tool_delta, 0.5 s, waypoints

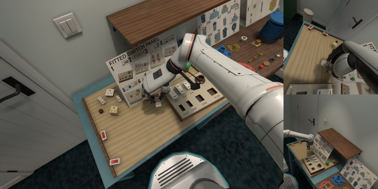R 26 561 313, 7 100 2, -99 7 -12, 16, tips 22 48 176, 34 84 178, 9 85 177, -14 61 80, -31 59 73. Base. Camera 701, -8 85 51, 100 9 0

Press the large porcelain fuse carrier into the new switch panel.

R447410522504499463486t503530489i497483494m499484493r500500500l501500500 B500500500
